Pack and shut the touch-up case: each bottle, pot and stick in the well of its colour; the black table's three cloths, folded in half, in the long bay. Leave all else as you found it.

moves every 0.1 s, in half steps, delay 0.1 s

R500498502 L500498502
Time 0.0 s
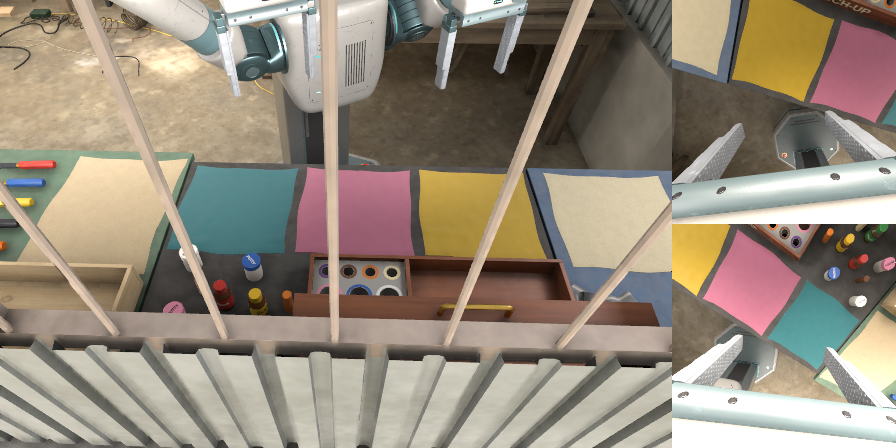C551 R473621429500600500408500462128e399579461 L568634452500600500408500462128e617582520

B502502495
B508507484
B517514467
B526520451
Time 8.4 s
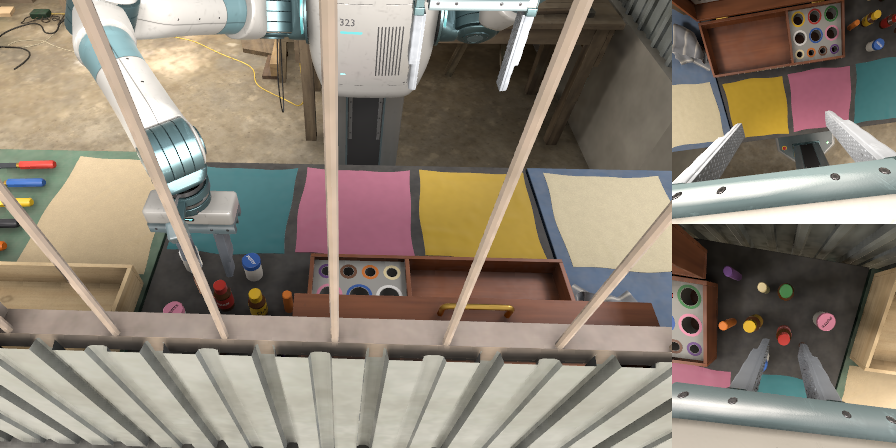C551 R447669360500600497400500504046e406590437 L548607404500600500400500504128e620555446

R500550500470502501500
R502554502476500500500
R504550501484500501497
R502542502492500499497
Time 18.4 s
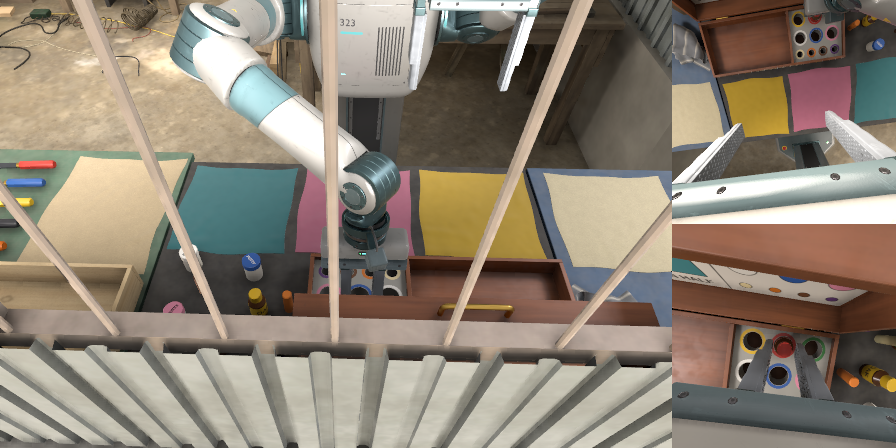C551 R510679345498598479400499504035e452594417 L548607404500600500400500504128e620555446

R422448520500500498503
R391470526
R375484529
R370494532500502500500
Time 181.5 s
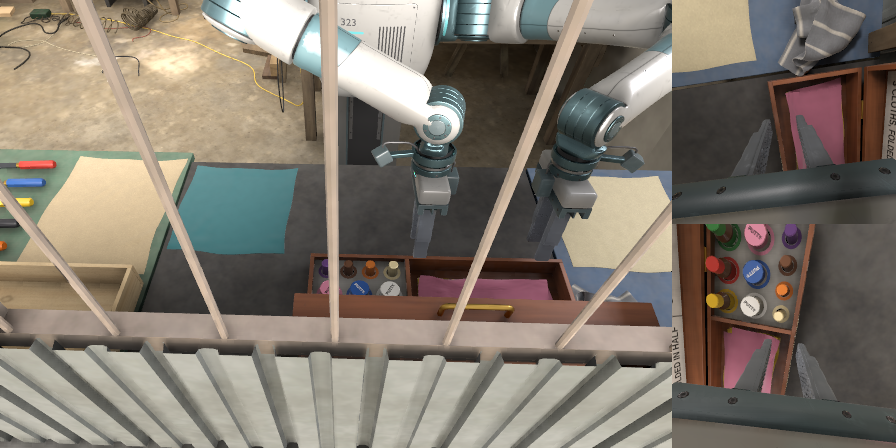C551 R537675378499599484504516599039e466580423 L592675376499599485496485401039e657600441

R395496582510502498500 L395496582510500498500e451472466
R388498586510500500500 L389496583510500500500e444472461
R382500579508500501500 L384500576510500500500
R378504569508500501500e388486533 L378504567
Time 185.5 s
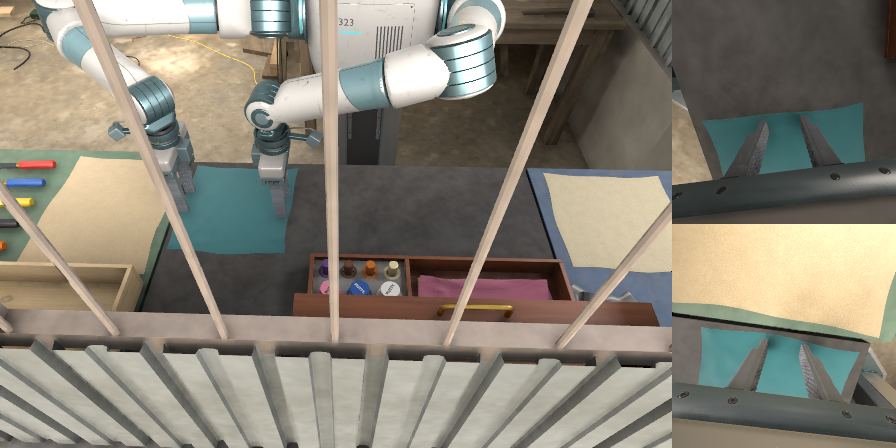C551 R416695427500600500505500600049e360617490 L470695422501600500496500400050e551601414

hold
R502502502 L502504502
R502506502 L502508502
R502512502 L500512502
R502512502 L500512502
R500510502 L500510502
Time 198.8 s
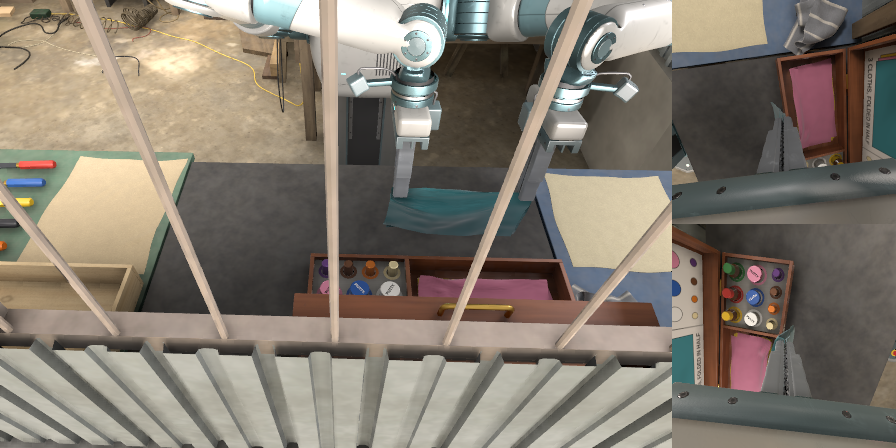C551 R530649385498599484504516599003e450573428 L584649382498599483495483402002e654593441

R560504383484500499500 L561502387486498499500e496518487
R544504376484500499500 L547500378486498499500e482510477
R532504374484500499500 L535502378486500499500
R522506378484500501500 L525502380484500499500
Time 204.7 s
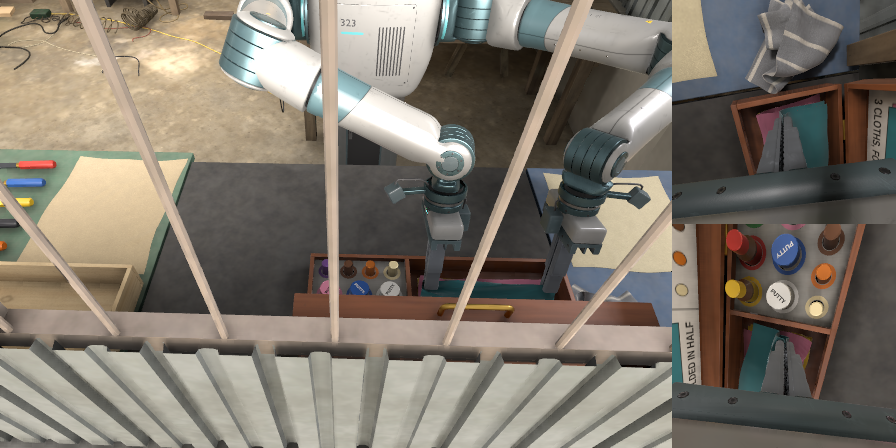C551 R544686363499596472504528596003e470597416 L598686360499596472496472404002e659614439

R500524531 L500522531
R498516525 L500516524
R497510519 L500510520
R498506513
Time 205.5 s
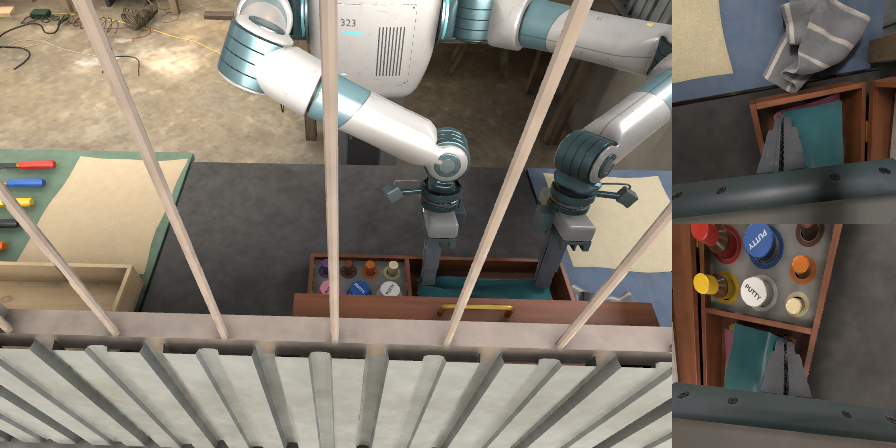C551 R544691369499596474504526596003e469598416 L598691366499596474496474404002e662616441

hold
hold
R498496502
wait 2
R498498502500500502515 L500498502500500500516
hold
L498498502
R498498502500500500500
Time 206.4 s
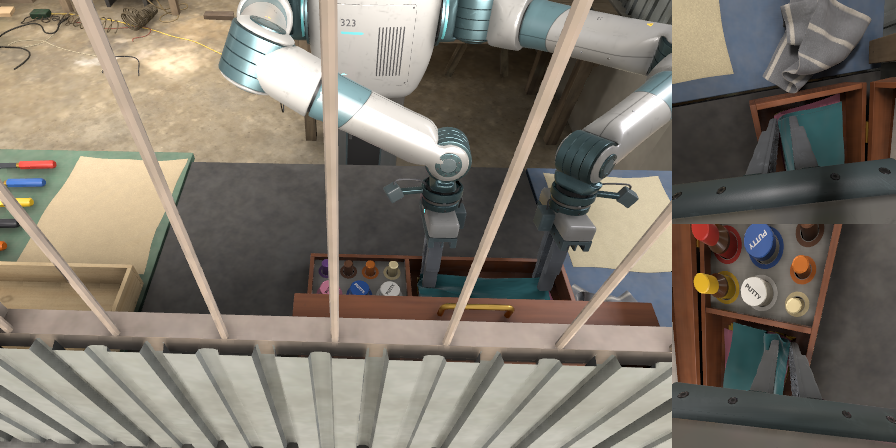C551 R544691369499597474504526596018e470598416 L599691366499596474496474404018e662616441

hold
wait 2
R498494502 L498494502
R499490504 L498490502
R499482506 L499482504
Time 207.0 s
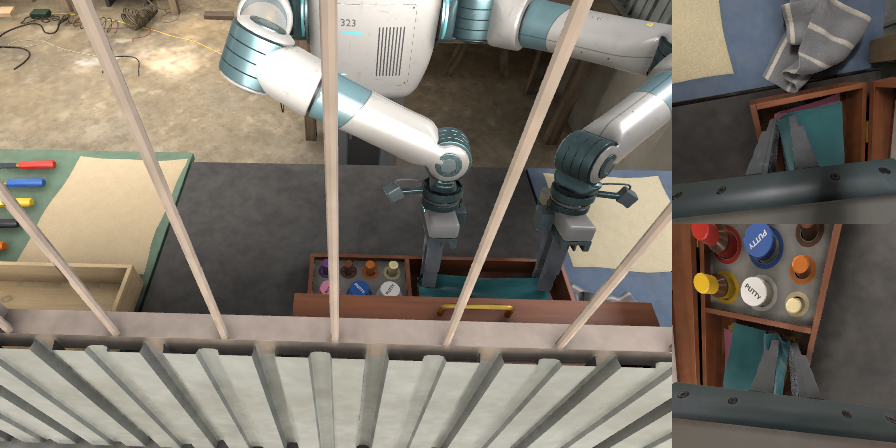C551 R544691369499597474504526596018e470598416 L598691366499596474496474404018e662616441

R498476509 L499474508
R498468509 L500466510502500500500e498480502
R496462511502502500500 L500460510
R496458511504500499500 L502458512504500499500
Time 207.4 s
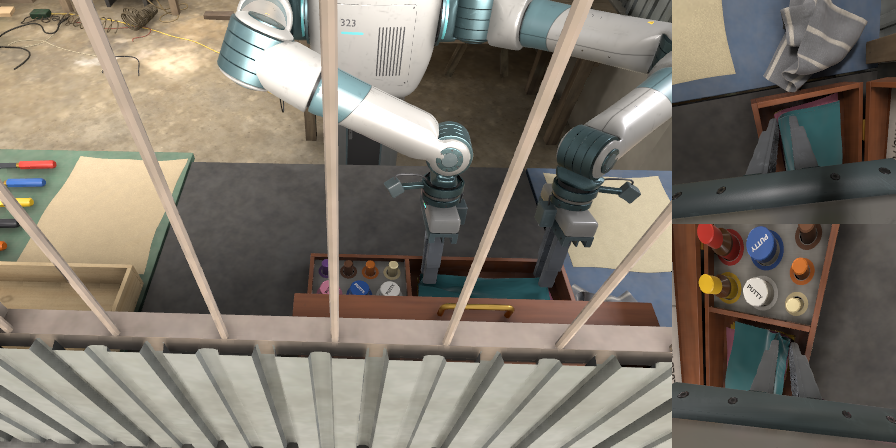C551 R544688369499597474504526596018e469596416 L599688367499596474496474404018e662615442

R496456511506500499500 L502458512506500499500
R496460511506500499500e499482506 L502460512506500499500
R496464511506500499500 L500464510506500499500
R496472509506500499500 L499470508506500499500
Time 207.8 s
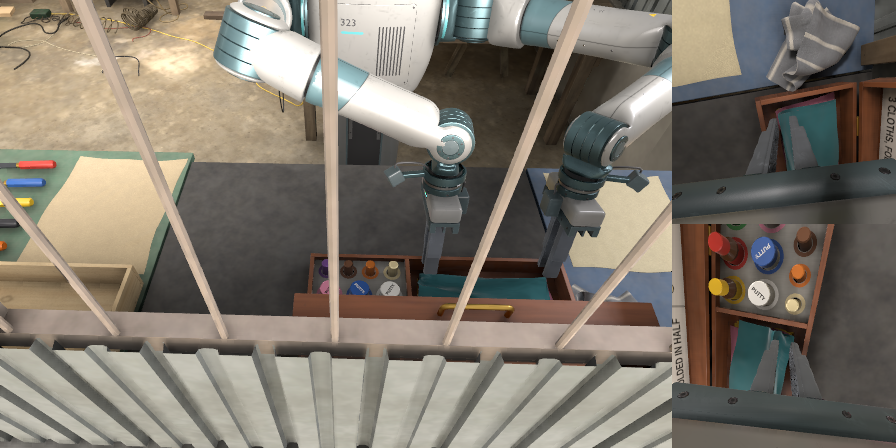C551 R544682371499597476504524597018e468593417 L599682368499597476495476403018e662611442

R497478507 L499478506
hold
L501492504502500500500
L500496502
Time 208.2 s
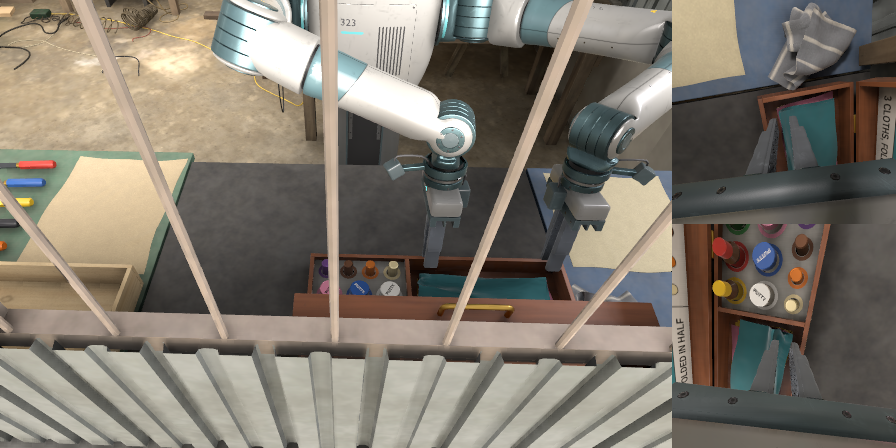C551 R544679372500598479504521598018e468591418 L599679369499598479495479402018e661610442

hold
hold
hold
R487494508502498502503 L496490501
R477490516502496502508 L494478499
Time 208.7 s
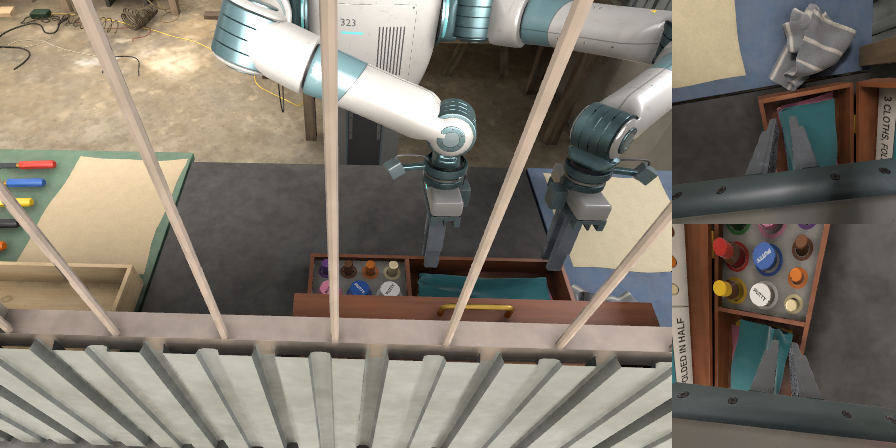C551 R544679372499598479504521598018e468591418 L599679369499598479495479402018e661610442

R455480533504490501500 L487456498498500500500
R433474547505484503507 L481436495496500501504
R412464563507476503500 L476416492494498501500
R396460574507472505507 L472402489494498499500
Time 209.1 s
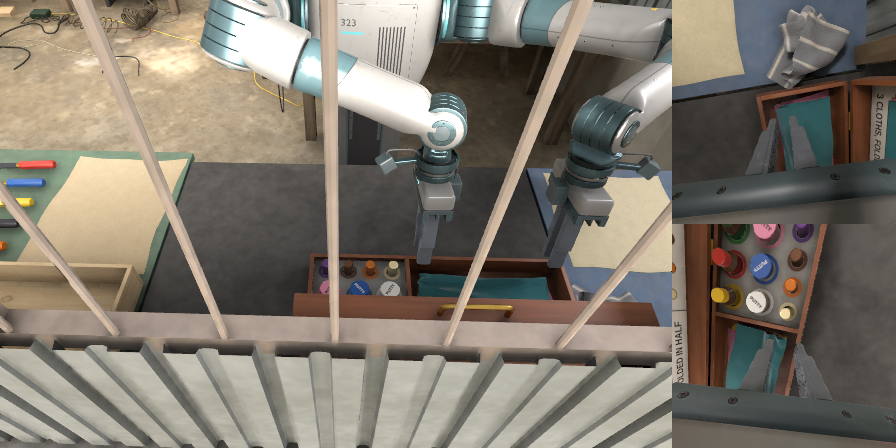C551 R539677375499598480500520598033e462589419 L598674369499598479495479402022e660608442

R387458580509468504500 L465398486494500499500e469452485
R381458581509466506507 L458398481494500499503e462448481
R378460579511462506500 L449404475492500501500e455450476
R376462580511460506506 L441410468492500501500
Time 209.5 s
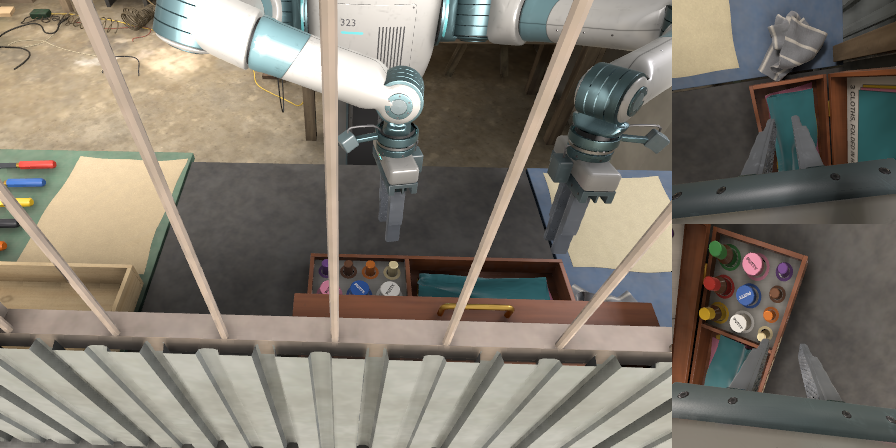C551 R523671386500599484484516597047e444584423 L594659366499597475496475403025e657601440

R374466578511456504500e371494550 L432420462492500501500
R374468576511454504507 L425426455492500499500
R371470574509452504500 L418428452492500499500
R371472574509452504507 L416430450492500499503
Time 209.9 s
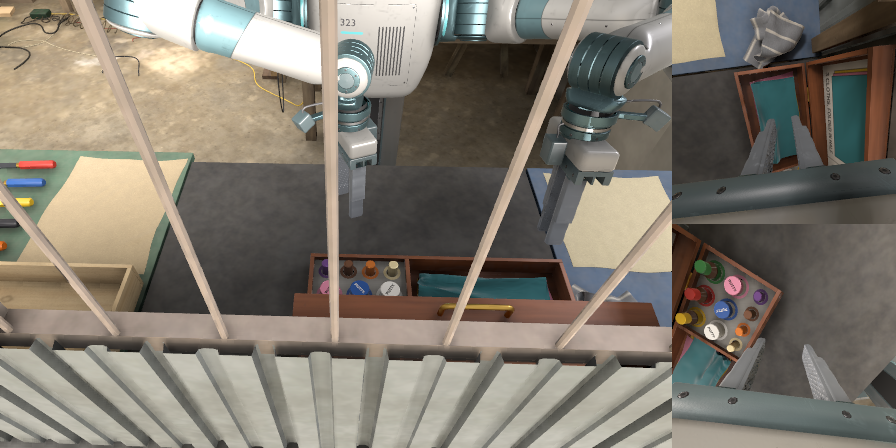C551 R504665398501599489463511592060e424582431 L584647361498596472496472404025e648594436

R371472574509452504500e376518569 L416432450492500499500
R371472574511452504506e380520575 L416434450492500499500
R371472574511452504500e385524580 L416432450492500499500
R371472574511450504507e388528586 L415432448490500500500
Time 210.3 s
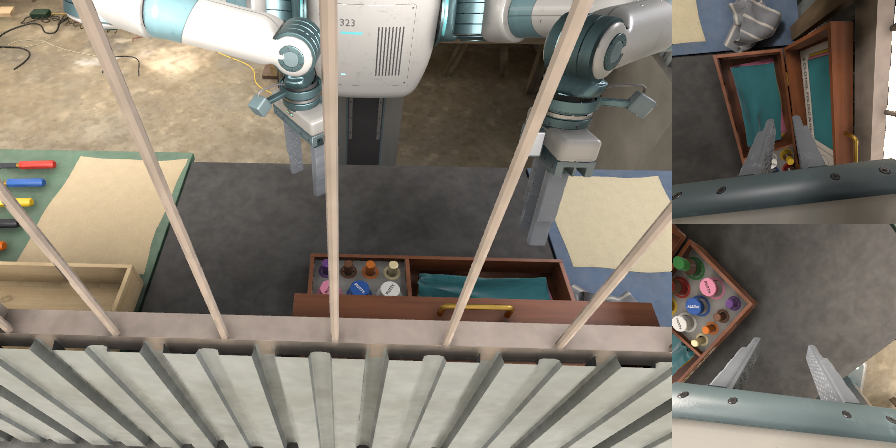C551 R485661409501600493440507580073e404584441 L572636353499595468496468405028e636588429

R371472574509450504500e392534589 L415436444
R371472572509450504507e399536594 L415444436492500501500
R376472569507452503500 L420462417494500501500
R381474562505454503503 L425482402494500501500
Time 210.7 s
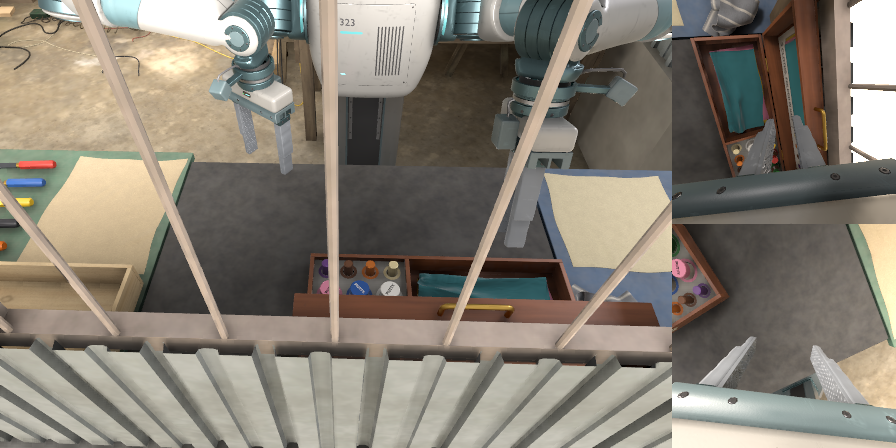C551 R465657420501600498422502562087e386588456 L558627344499594465496465406028e621583424

R398478553505460503500 L439510399
R415484544503470504500 L453530409
R441488533502482502500 L474540434
R464492523500490502500 L490538457
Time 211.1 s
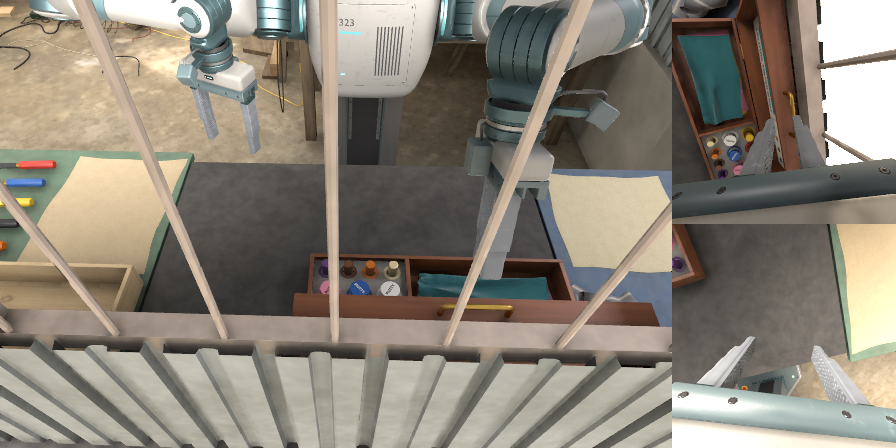C551 R448654428501600500410501543090e374595469 L547626329498593464496464407028e602585417

L500526480
R493496507
hold
hold
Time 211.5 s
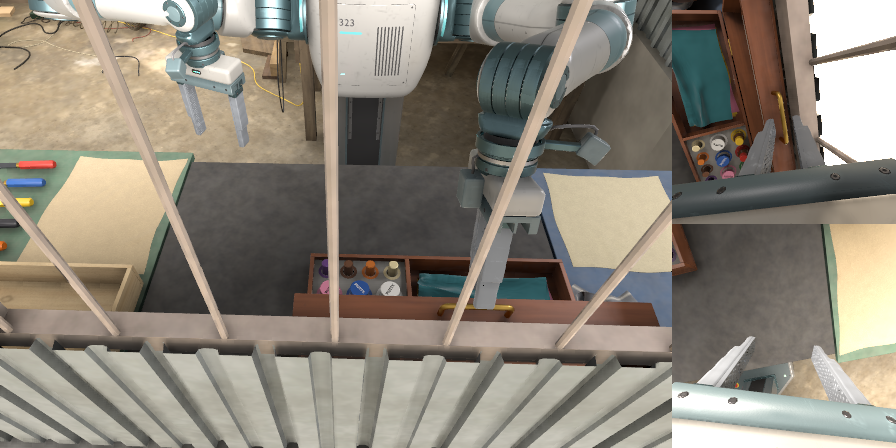C551 R443653431500600500408500539090e371597474 L546631324498593463496463407028e598588415

L500500502
hold
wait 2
R504498501 L505498503
R506498501
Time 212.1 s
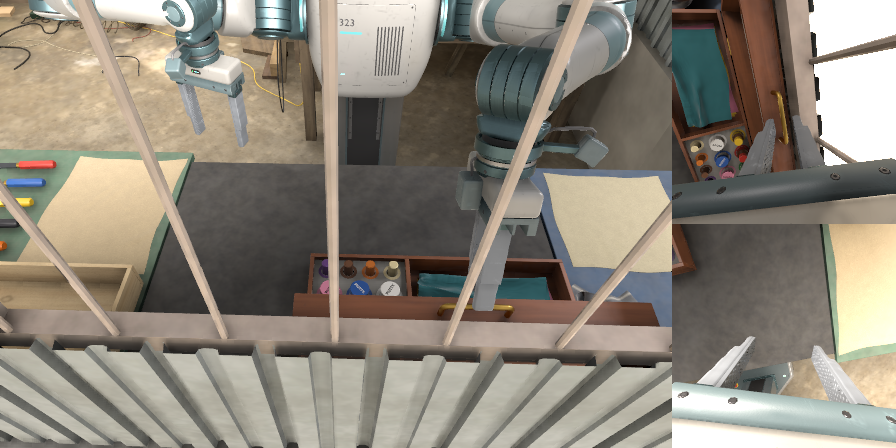C551 R443653431500600500408500539090e371597474 L546631324498593463496463407028e598588415

hold
L504498501
hold
hold
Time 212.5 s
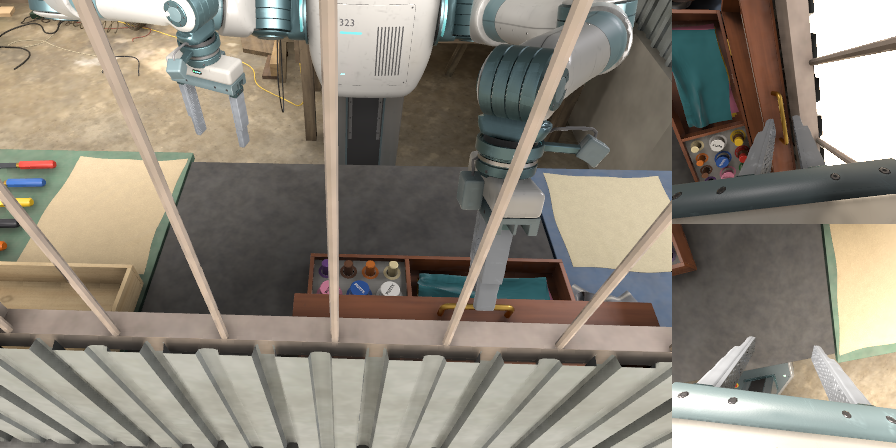C551 R443653431500600500408500539090e371597474 L546631323498593463496463407028e598588415

hold
L502502502
L502506502
L502512500
L502518498
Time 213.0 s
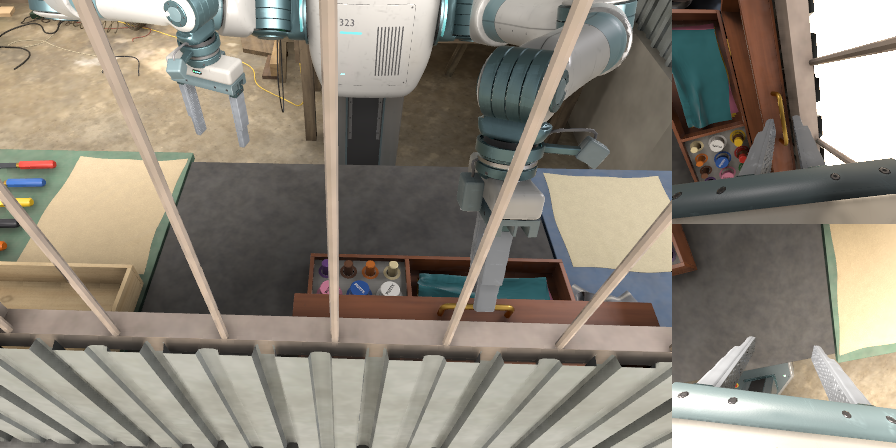C551 R443653431500600500408500539090e371597474 L546632323498593463496463407028e598589415

L503522495
L503522493
L503518493
L501512496
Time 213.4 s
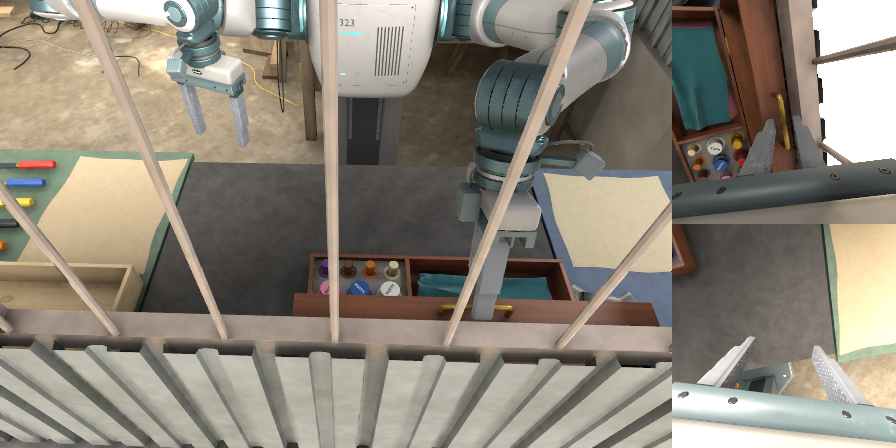C551 R443653431500600500408500539090e371597474 L546635322498593463496463407028e598590414

hold
L502504502
hold
L502502502
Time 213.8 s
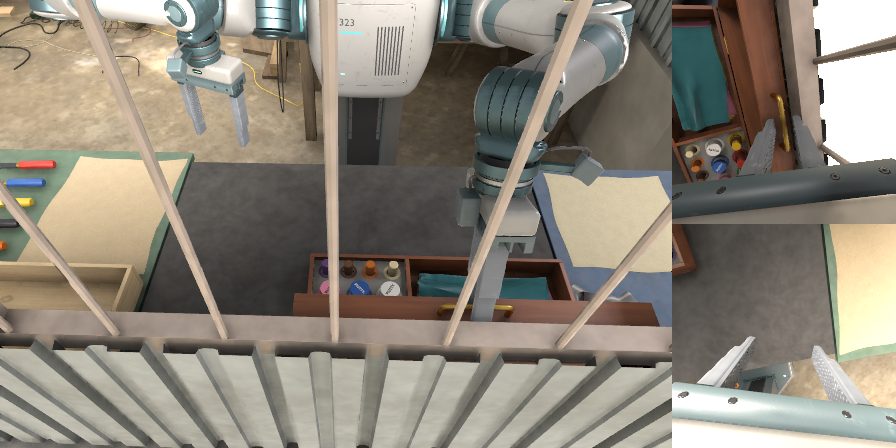C551 R443653431500600500408500539090e371597474 L546637322498593463496462407028e598591414

hold
hold
L502500502500500500496
hold
L502498502500500500496
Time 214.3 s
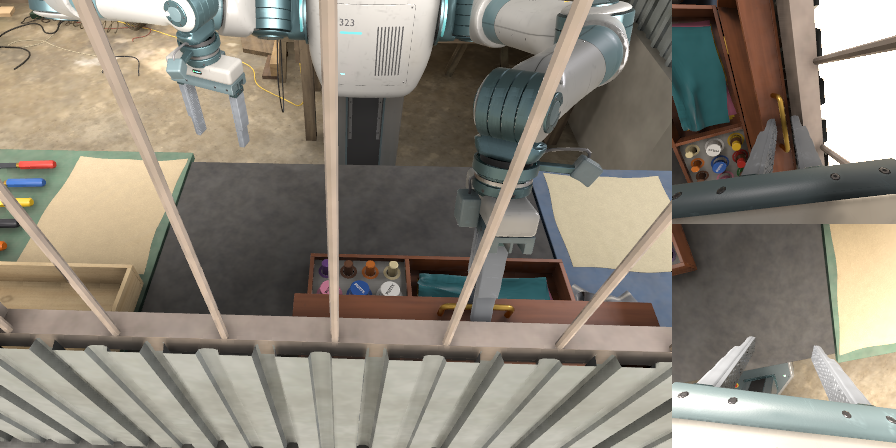C551 R443653431500600500408500539090e371597474 L546637322498593463496463407024e598592414

hold
L503496504500500500496
hold
L502498502500502500496
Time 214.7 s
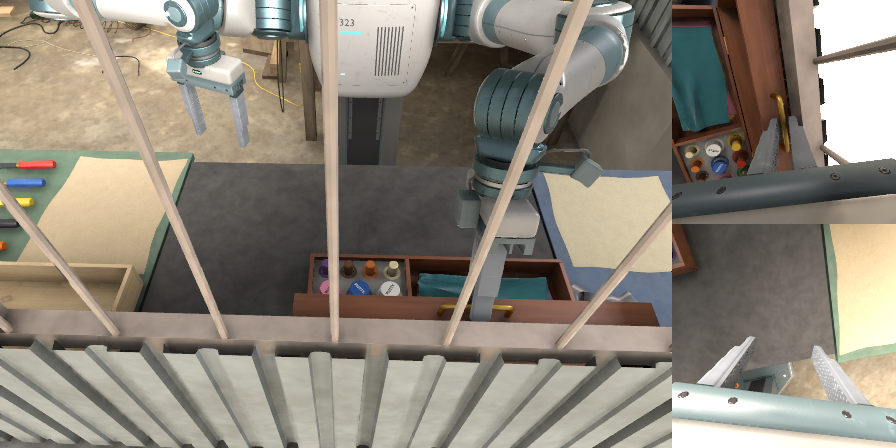C551 R443653431500600500408500539090e371597474 L546637322498593463496463407016e598592414

hold
L500498502500500500497
L501498504
L501498504500500500497
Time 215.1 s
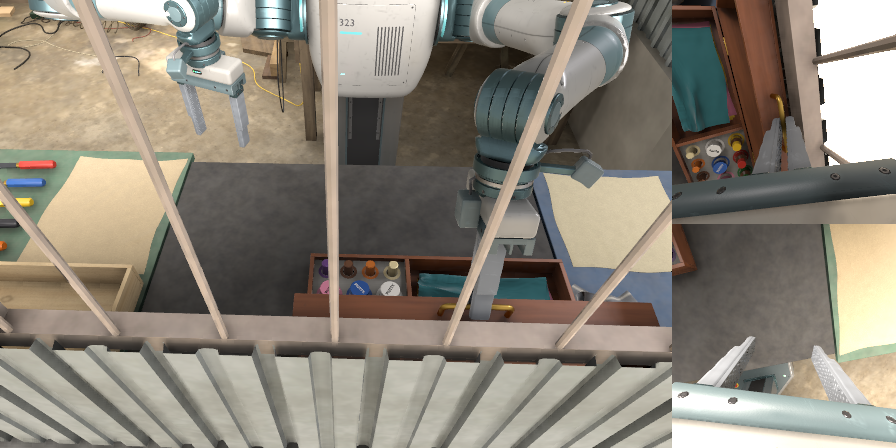C551 R443653431500600500408500539090e371597474 L546637322498593463496463407008e598592414

hold
L502498502
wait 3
L501496506498500502500
L502496512496500503500
L502494520494498503500
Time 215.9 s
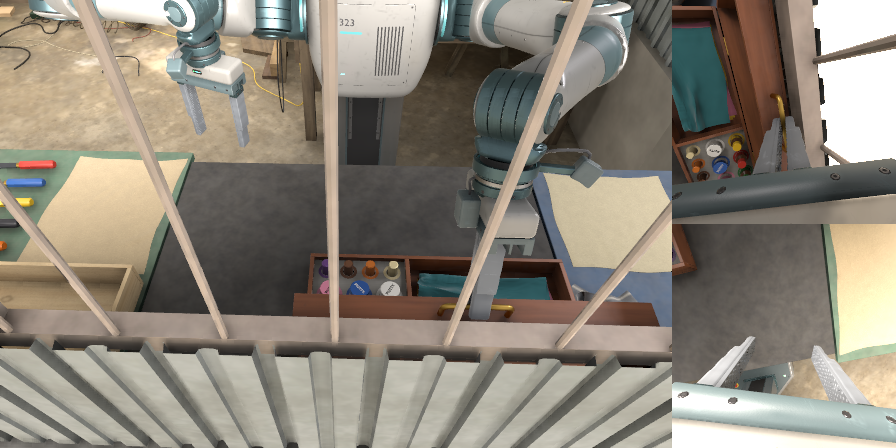C551 R443653431500600500408500539090e371597474 L546637322498593463495463407008e598592414

L503492530494500501500
L504492542494500501500
L503492552492500501500e550482517
L505492560492500501500
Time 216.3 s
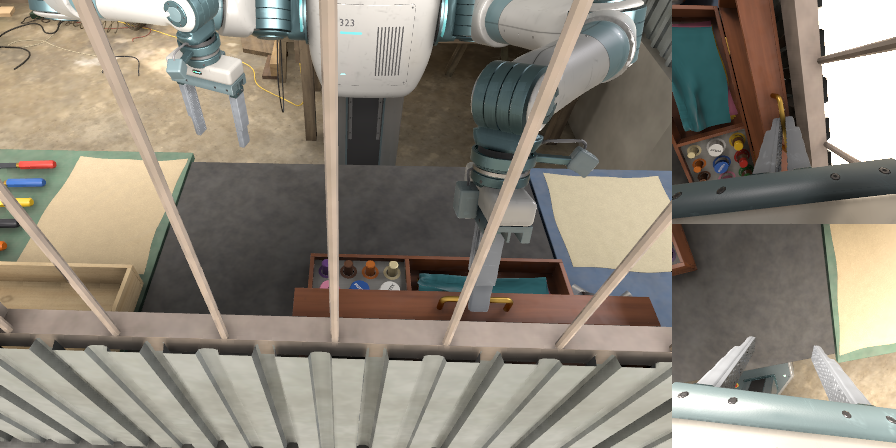C551 R443653431500600500408500539090e371597474 L546636325498592460496460409008e603590415

L504494564492500501500
L504498566492500501500
L504502566492500501500
L504504566490500502500
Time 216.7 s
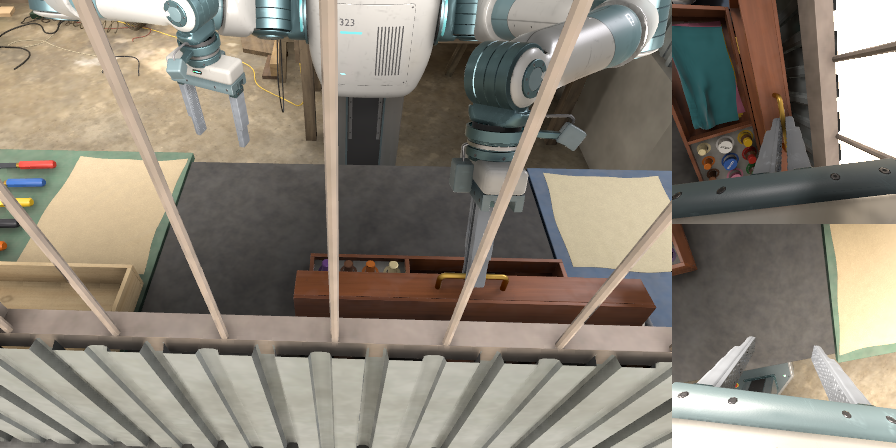C551 R443653431500600500408500539090e371597474 L547635334498589455496455411008e612587419

L504508566490500502500
L504510566492500501500
L506514564492500501500
L506516564492500501500
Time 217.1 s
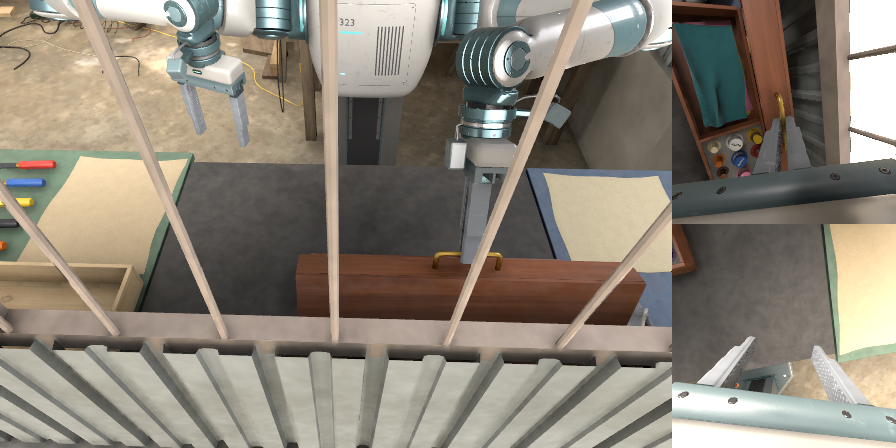C551 R443653431500600500408500539090e371597474 L547636343497587450496450414008e621586422

L505520562492500501500
L505522562492500501500
L505526560492500501500e529500515
L505528558490500502500
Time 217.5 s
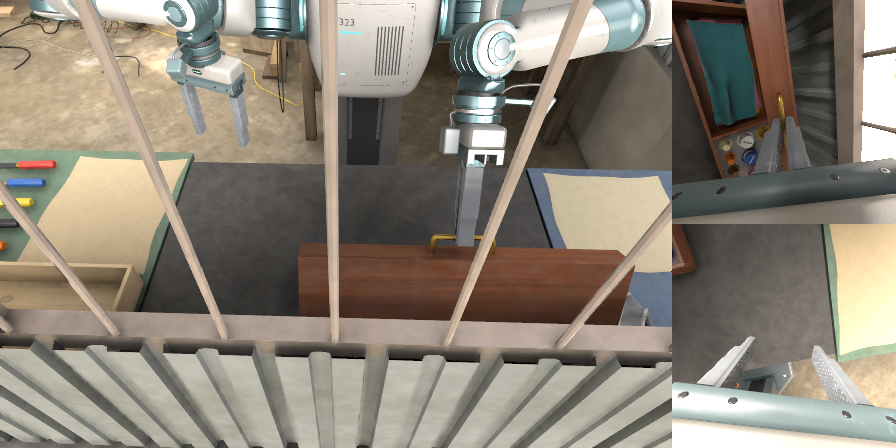C551 R443653431500600500408500539090e371597474 L547639353497584446496446416008e627586425

L505530558490500500500
L504534556490500500500
L504536554492500499500
L503538552492500501500
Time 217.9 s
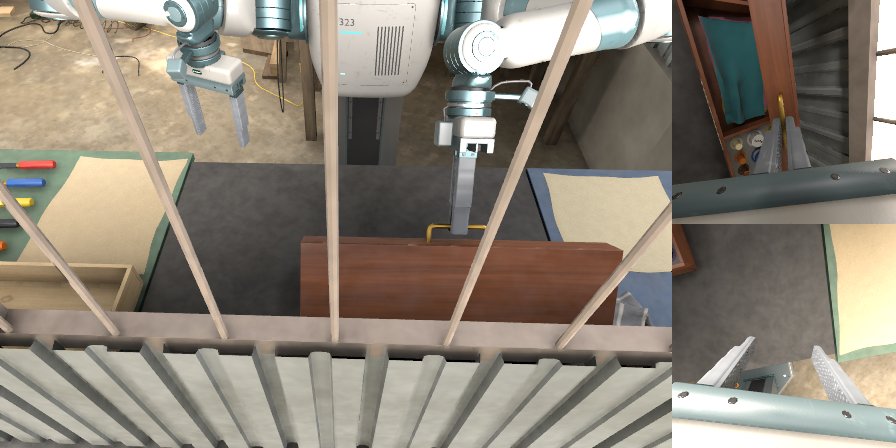C551 R443653431500600500408500539090e371597473 L548644361497581441497441419008e631586428

L505540550492500501500
L505542548492500501500
L504544546490500500500
L504548544490500500500
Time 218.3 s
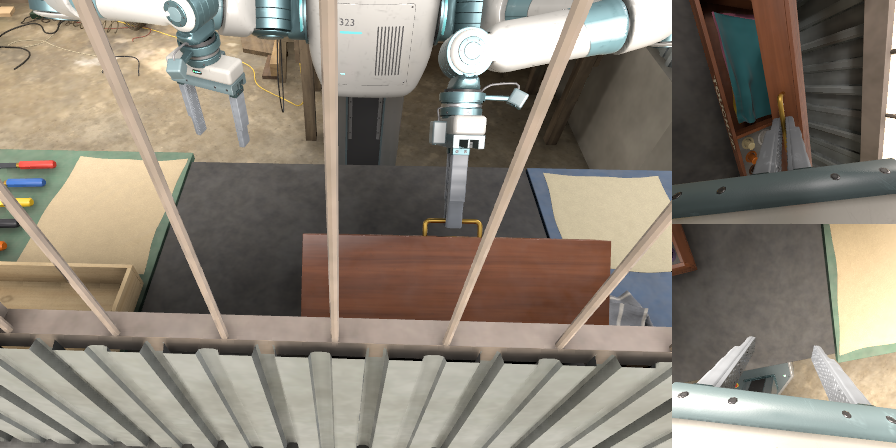C551 R443653431500600500408500539090e371597473 L548650369496578437497437422008e634588428

L504550542490500500500e500520490
L503552540492500499500
L505550536492500499500
L504550532492500499500
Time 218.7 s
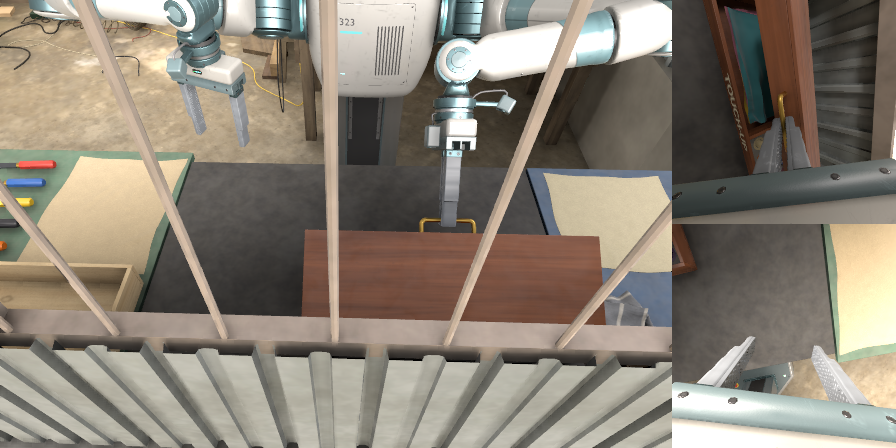C551 R443653431500600500408500539090e371597473 L548658375496574433497433426008e634591427

L503548528492500499500
L502546524492500499500
L504542520492500501500
L503538518494500501500
